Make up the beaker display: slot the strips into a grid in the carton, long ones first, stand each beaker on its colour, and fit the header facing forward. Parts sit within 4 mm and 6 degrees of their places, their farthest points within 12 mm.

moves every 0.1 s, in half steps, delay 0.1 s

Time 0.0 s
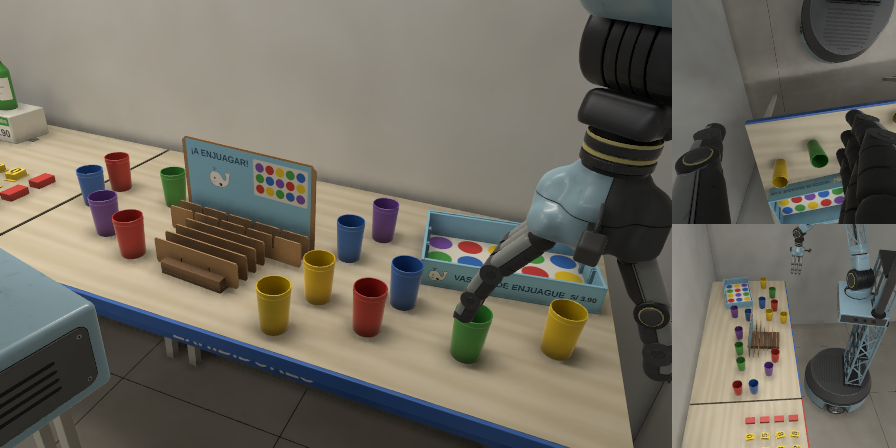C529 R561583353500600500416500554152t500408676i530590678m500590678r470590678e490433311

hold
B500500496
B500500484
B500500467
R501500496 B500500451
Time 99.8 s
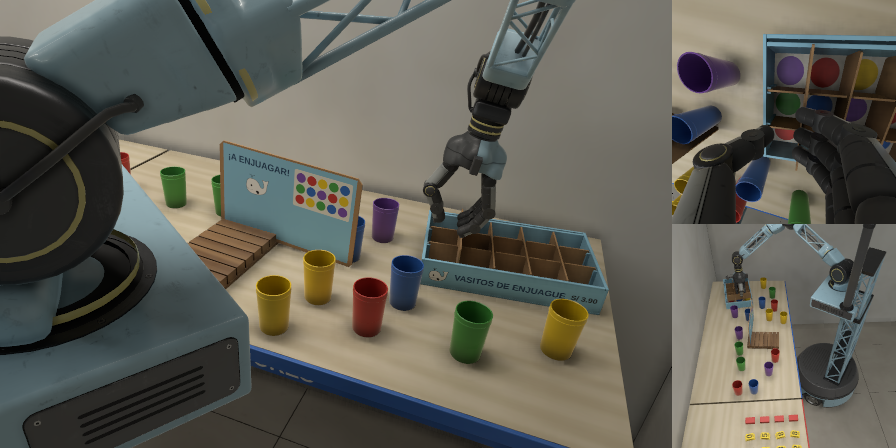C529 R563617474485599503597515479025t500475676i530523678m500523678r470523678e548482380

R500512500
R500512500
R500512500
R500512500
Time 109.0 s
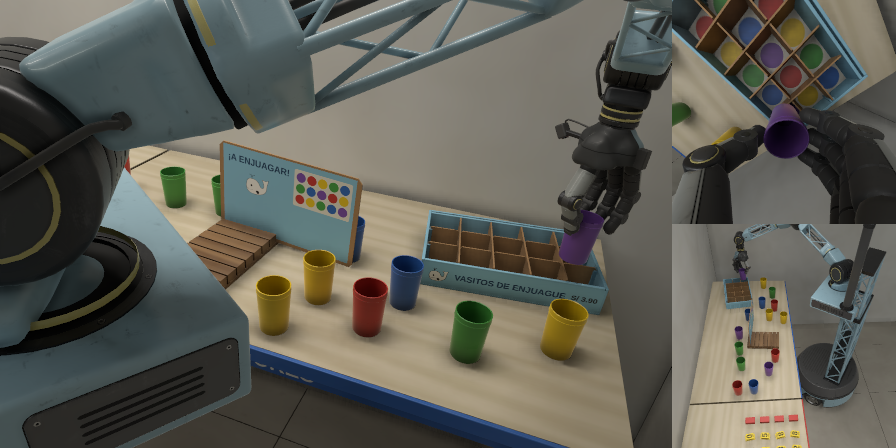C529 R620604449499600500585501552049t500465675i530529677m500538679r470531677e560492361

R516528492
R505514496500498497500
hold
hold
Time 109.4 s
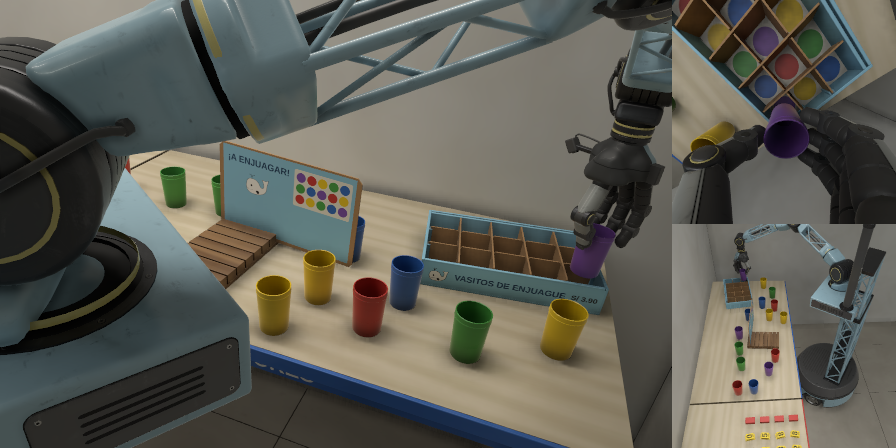C529 R622608448500600500584500554049t500465675i530529677m500538679r470531677e561494360

hold
R499512498503500497500
R497528497505500496500
R496548495
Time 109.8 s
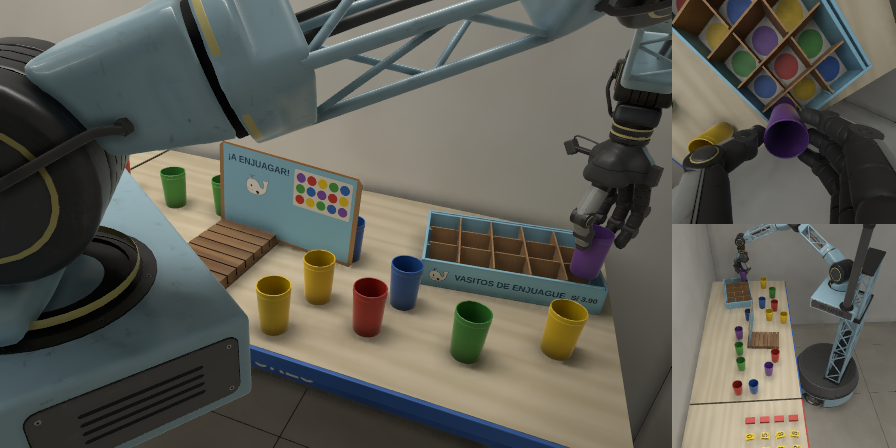C529 R622610448502600501584498553049t500465675i530529677m500538679r470531677e561494360

R499558498
R498554501e506526511
R500540500502500499500
R500526500
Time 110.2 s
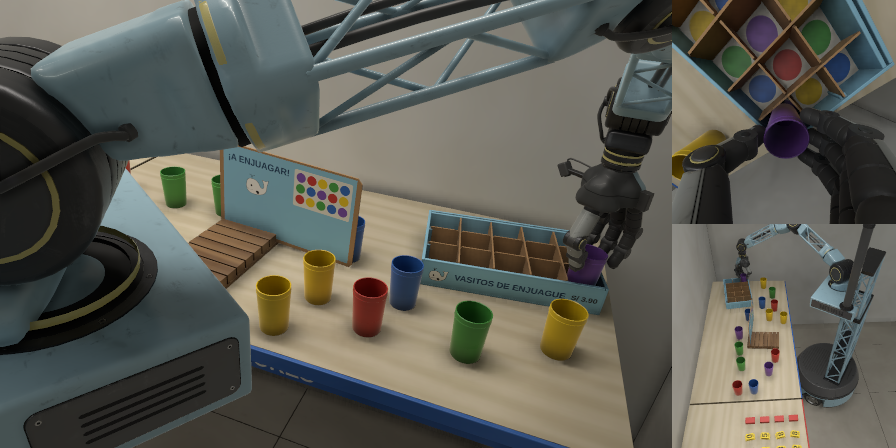C529 R621621448502600502584497554049t500465675i530529677m500538679r470531677e562499360

R500520500
R500512500
hold
hold
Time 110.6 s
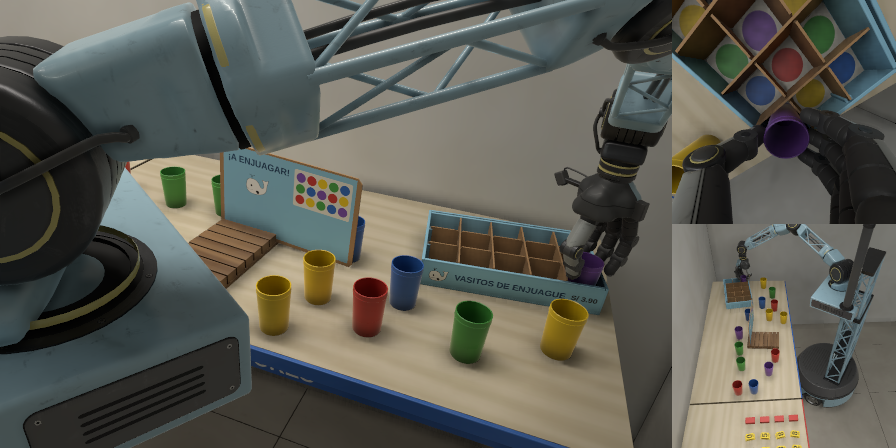C529 R621624448502600502584497553049t500465675i530529677m500538678r470531677e563501361

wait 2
R500500500t500502500m500495499
Rt500500499m500499500
R500502500t500499500i500501500m500501500r500501500
hold
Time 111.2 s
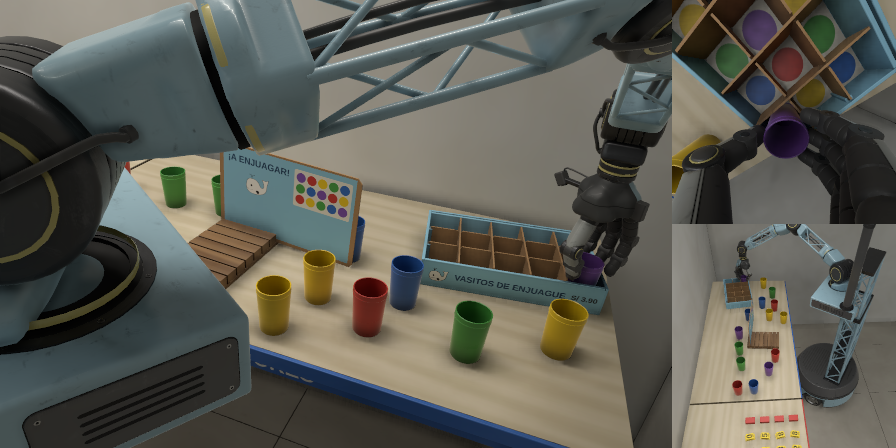C529 R621624448503600502584497553051t500464675i530529677m500539679r470531677e563501361

Rt500499500i500502500m500501500r500502500
Rt500499500i500502500m500501500r500502500
Rt500495500i500506500m500505500r500506500
Rt500494500i500509500r500507500
Ri500508501r500506501
Rm500500499r500504501
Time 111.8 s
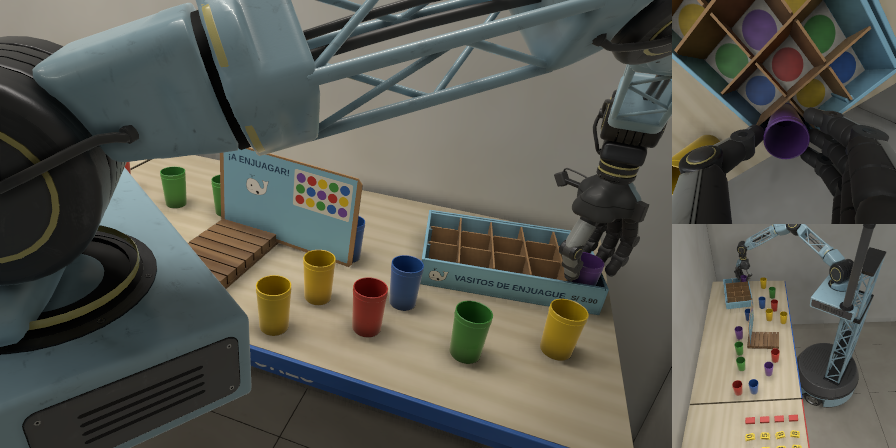C529 R621624448503600502584497553061t500460675i530537677m500544679r470538677e563501361

R501492502i500503500m500498499
R503474500
R504456502i500501500m500498500
R500444500
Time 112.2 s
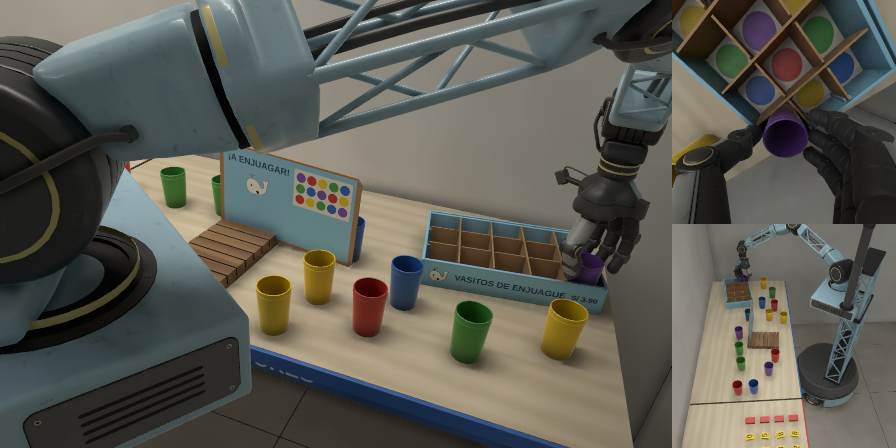C529 R622622448503600502584497553061t500458675i530541678m500543678r470540678e563500360

R485442497t500498500i500501500m500500501r500502500
R453444487504500502500i500501500m500501500e485434466
R423454475508500504500t500497501i500502500r500502500e480420447
R401470464511502504500m500501500r500502500
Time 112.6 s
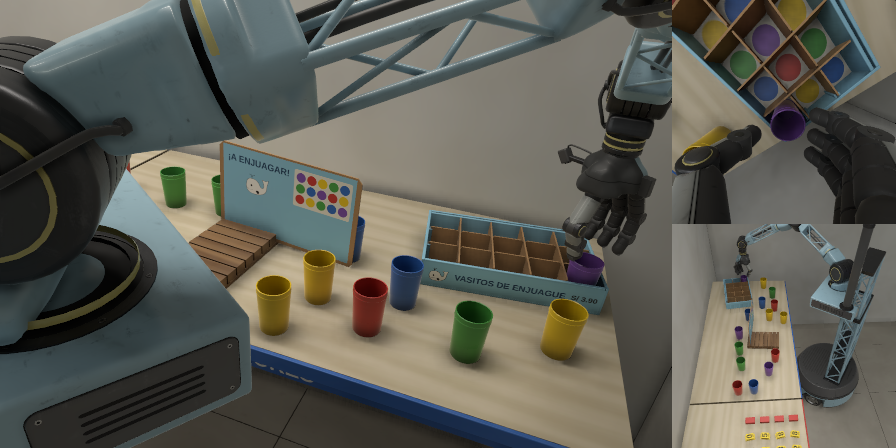C529 R616610446502600504584496553062t500457675i530542678m500542678r470542678e560487354

R390484463512500505500t500497500i500502500m500502500r500502500
R387492463512500505500
R384494463512500505500i500502500m500502500r500502500e475440441
R386498462512500505500t500499500e473442447
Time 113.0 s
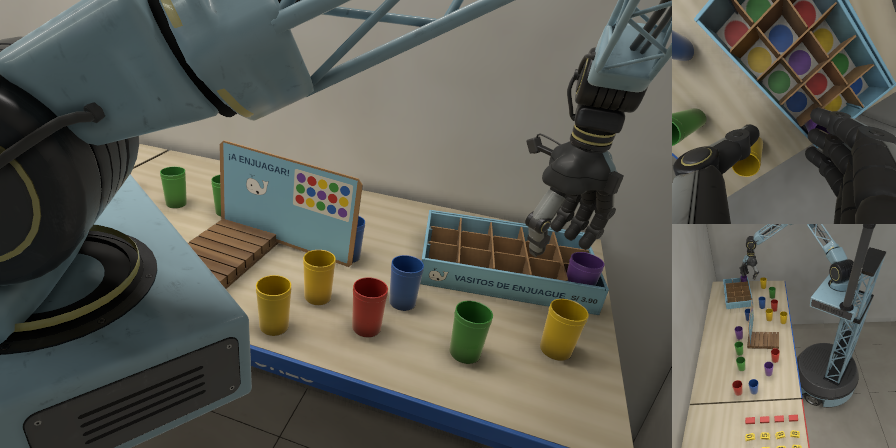C529 R598607440501599511585493553066t500454676i530543678m500544678r470543678e556476344

R384498463514500507500t500498500i500502500m500502500r500502500e471446449
R384496463514498507500e471452452
R384496463514498507500t500498500i500502500m500502500r500502500e470454457
R384496463512498505500
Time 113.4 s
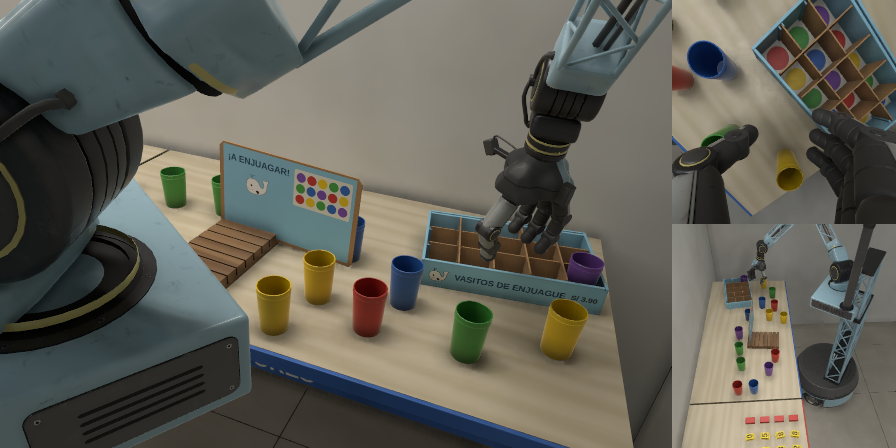C529 R572606432498598521585491552070t500452676i530545678m500545678r470545678e548462332

R384498463511500507500t500498500i500502500m500502500r500502500
R384498463511500507500
R387498463512500505500t500498500i500502500m500502500r500502500e462456482
R393496464512498505500e460456492
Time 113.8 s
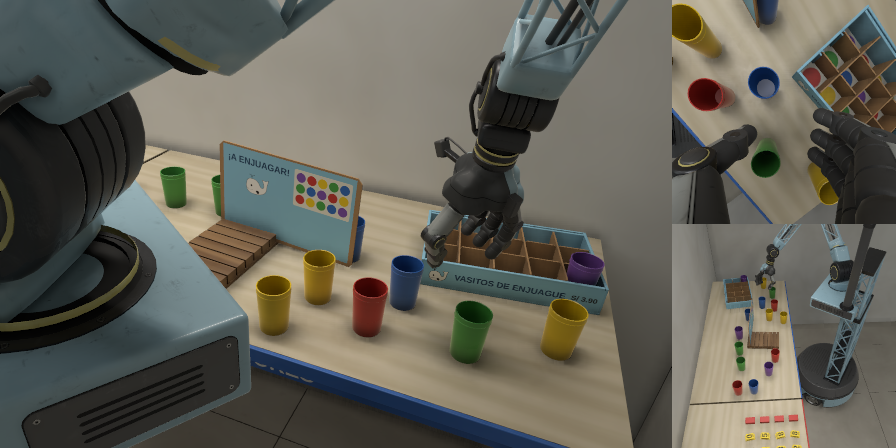C529 R549606425495596529585489552073t500451676i530547678m500547678r470547678e540452328

R406496471509498505500e463462499
R431498479507498505500
R456500487505500503500
R481500492
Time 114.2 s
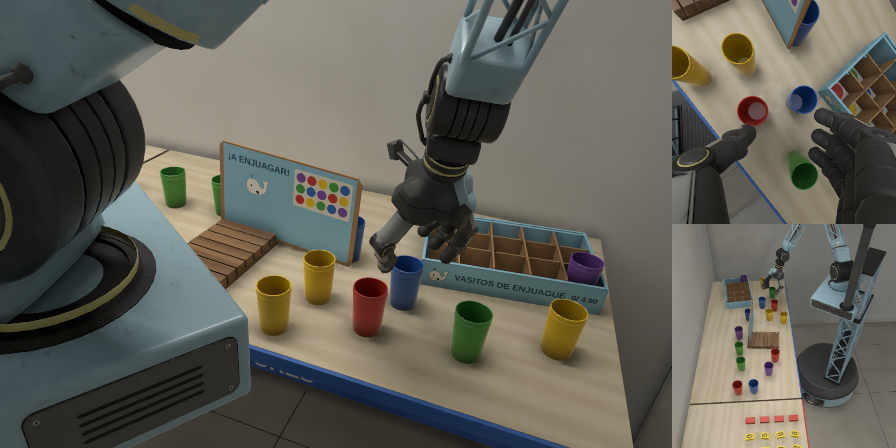C529 R532605419493594535585487552075t500450676i530548678m500548678r470548678e533445329

R493500498
hold
hold
hold
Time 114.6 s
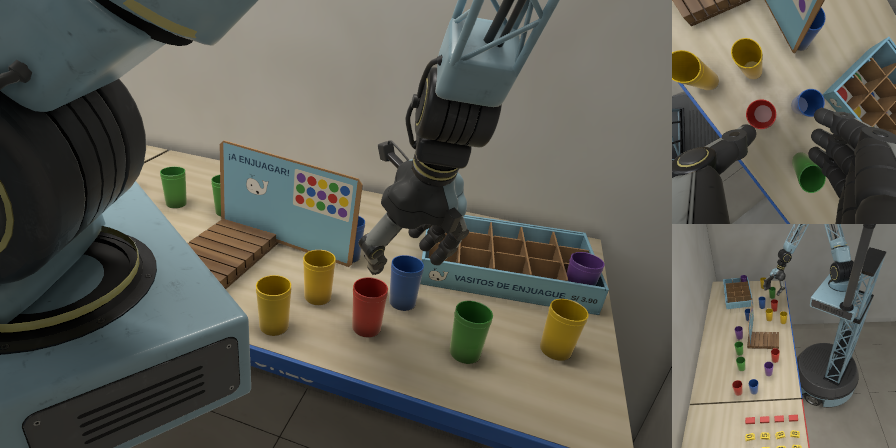C529 R531605419492593535585487551075t500450676i530548678m500548678r470548678e533445329

hold
hold
R500502503500498500500
R498502504500498497500
R498500507500496497500
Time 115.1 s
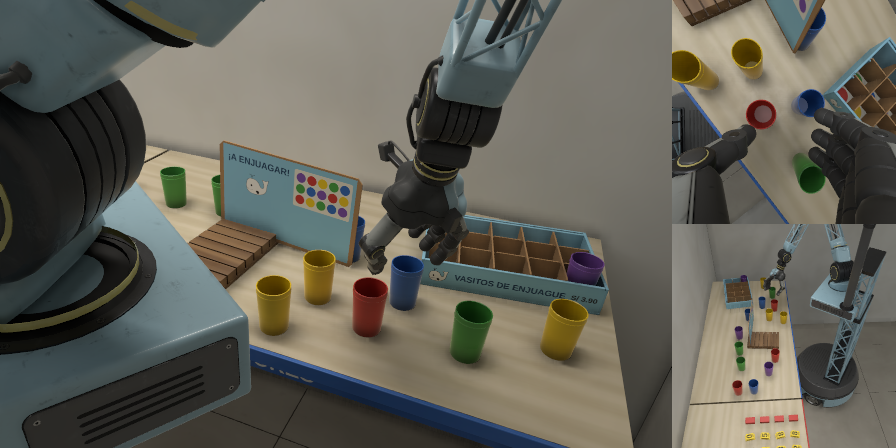C529 R531605419492593535584487552075t500450676i530548678m500548678r470548678e533445330

R496498508500496497500e498498507
R498500507500496497500e501502504
R496502508502494496500e499498511
R493502511502492496500e497498515
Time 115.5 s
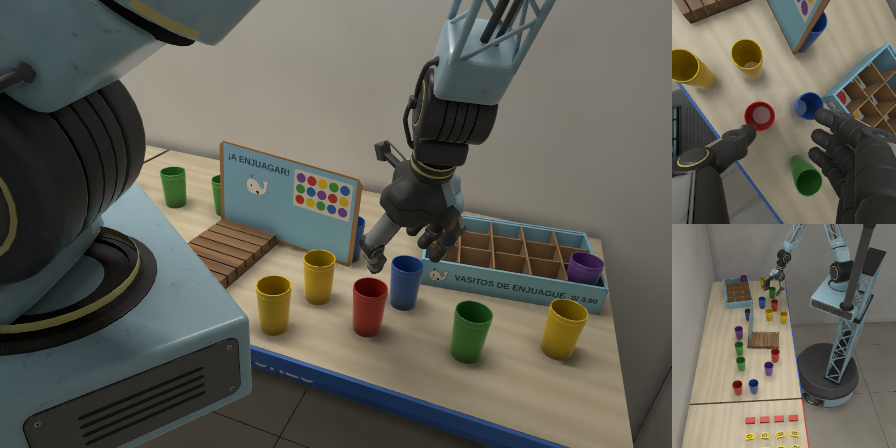C529 R530605421493593536582485555075t500450676i530548678m500548678r470548678e533445331

R492500512501492494500e497496518
R493500514502492493500e495496519
R490500516503492495500e495496522
R488502517503490495500e493496523
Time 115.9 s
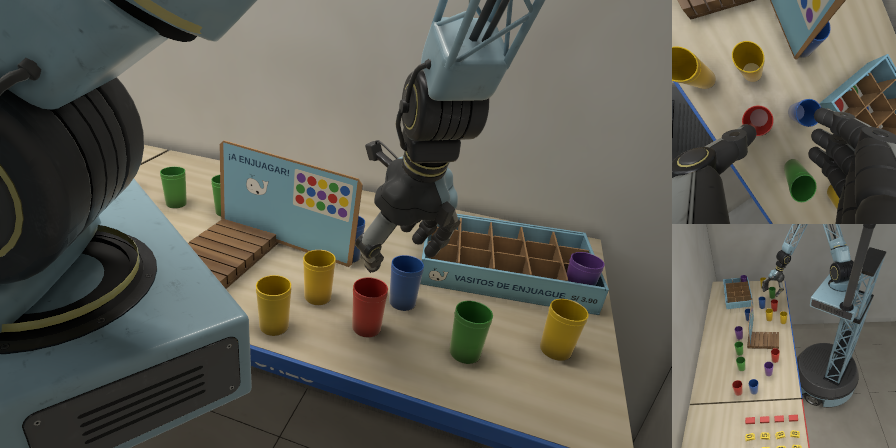C529 R528605423495593537578481559075t500450676i530548678m500548678r470548678e532444335

R487500519503490495500e492496525
R485500520503488495500e492496525
R482498520503486495500e492494528
R481498521503486495500e492494528
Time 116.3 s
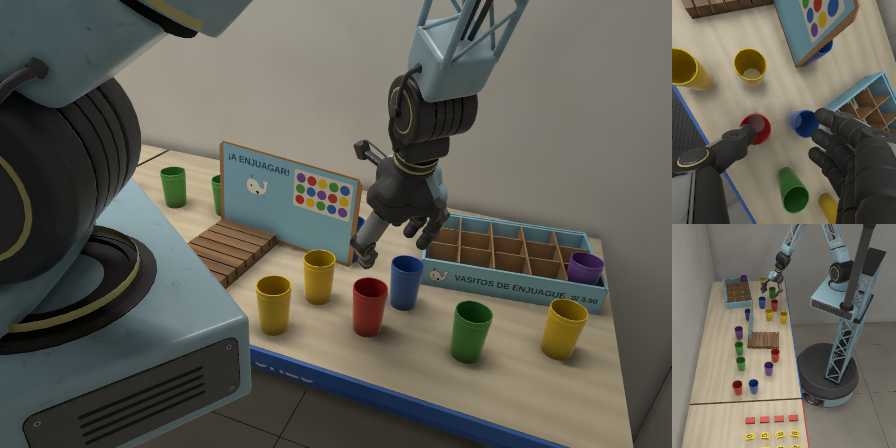C529 R525606427495592538572477565075t500450676i530548678m500548678r470548678e531443340

R476498522503486495500e490494529
R474500522502484496500e488494530
R471500521503484497500
R470500520503482497500e488494530
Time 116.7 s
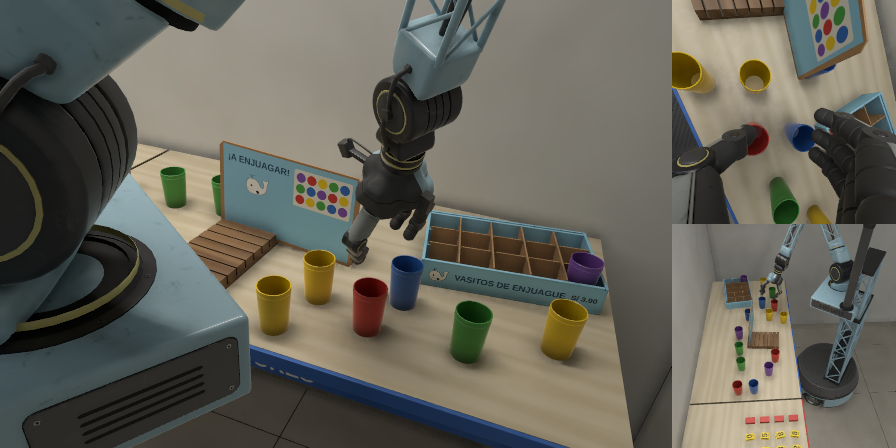C529 R521605431494592539565474571075t500450676i530548678m500548678r470548678e529442345

R466500518503482497500e486494530
R461498519503480497500e484492531
R460500517503480497500e484494531
R460500514502480499500e484492531
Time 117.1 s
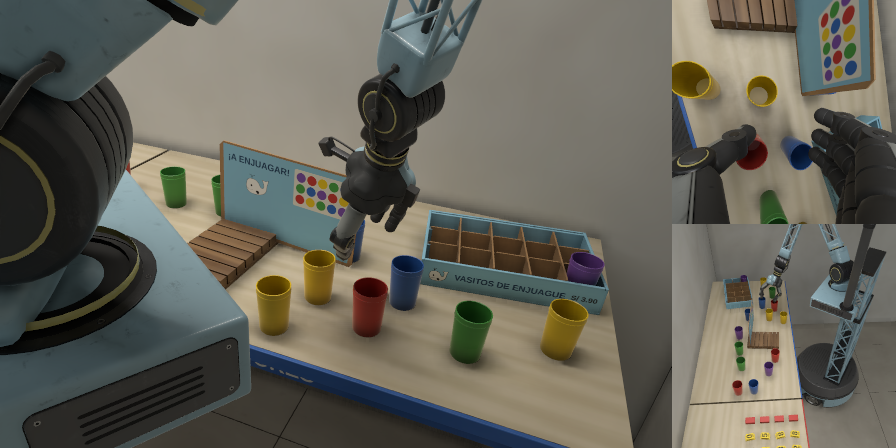C529 R514605435490591540555471578075t500450676i530548678m500548678r470548678e527441351

R458502511502480499500e484492534
R456500510500480500500e481492534
R454502507500478500500e480494532
R451502504497476500500e478492533
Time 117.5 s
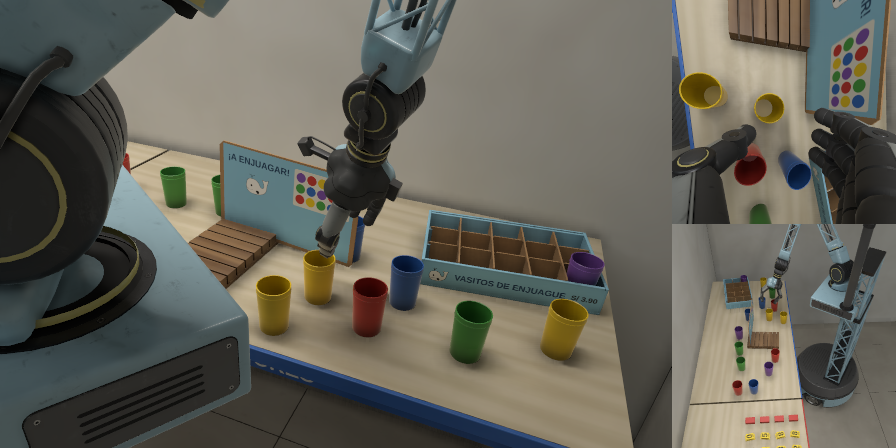C529 R506605437486591540544470585075t500450676i530548678m500548678r470548678e523440357

R450504499497476500500e477494535
R448504496496474501500e472490536
R448504493494474499500e474492534
R458504490494478499500e476492530
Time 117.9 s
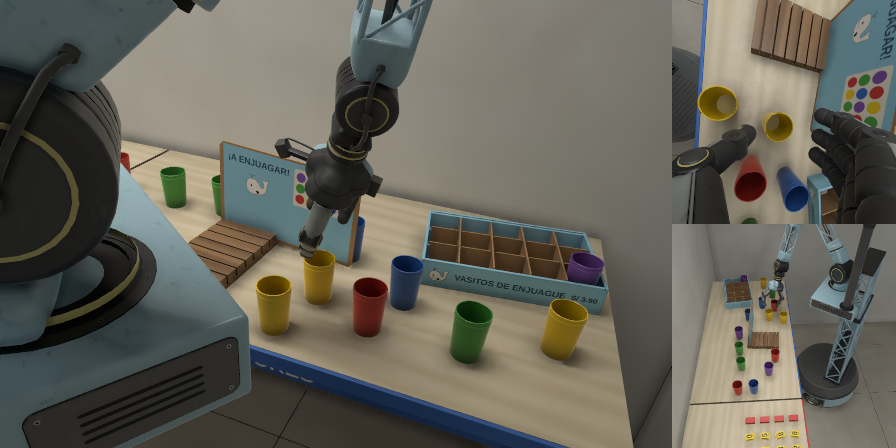C529 R495606437479592534527472592075t500450676i530548678m500548678r470548678e518438364

R461504488493478498500e476492530
R463506486492478499500e474494529
R465506485492478499500e473494527
R469506481493480498500e475494526
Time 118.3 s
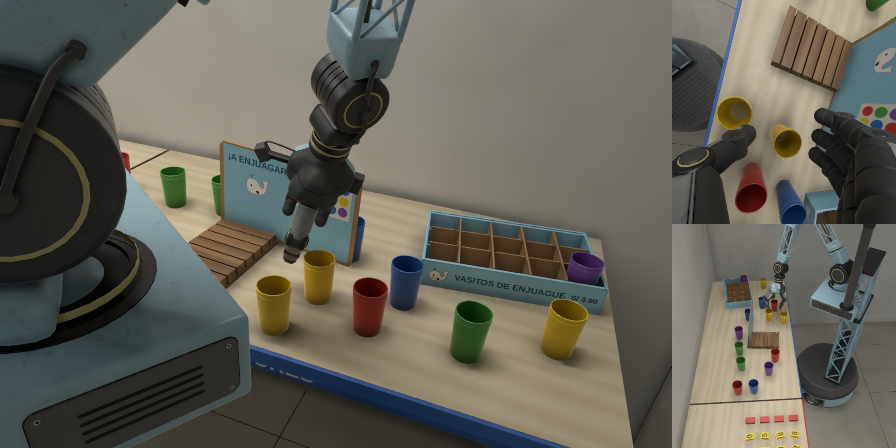C529 R487607434475593526513476596075t500450676i530548678m500548678r470548678e514437370

R472504479492480496500e475492523
R475504479491480495500e475492523
R478506479491480495500e475494523
R481506480491482495500e475494523
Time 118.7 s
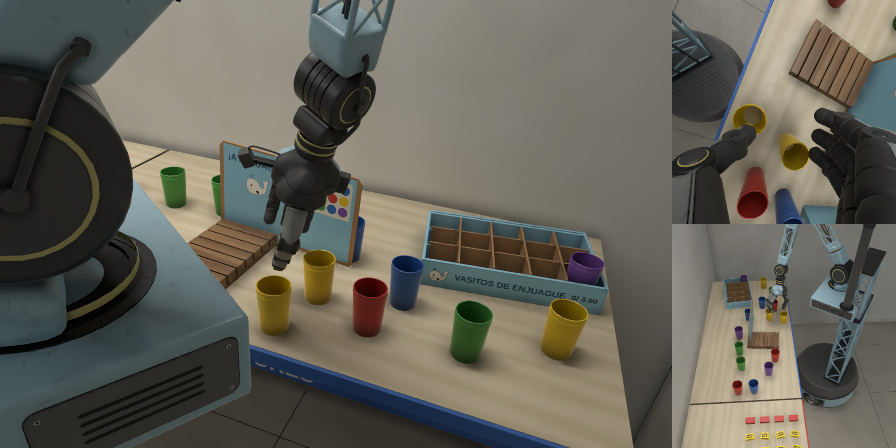C529 R482608430475595518499481598075t500450676i530548678m500548678r470548678e509436374

R484504480491484495500e475494520
R488504479491484495500e477494519
R492504481492484494500e478494518
R493504482494484492500e477494516
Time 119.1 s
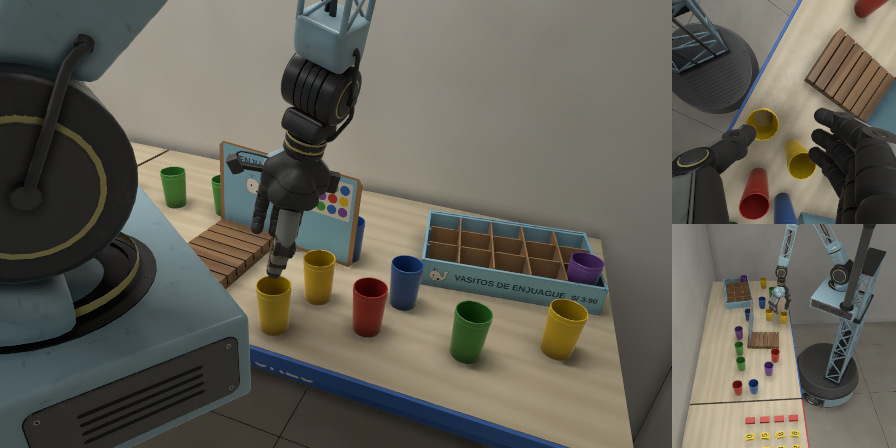C529 R479609426477597510488487598075t500450676i530548678m500548678r470548678e506435377

R495502484492486491500e479494515
R497502484491486492500
R500502487494488492500
R500502487495490494500e482496510
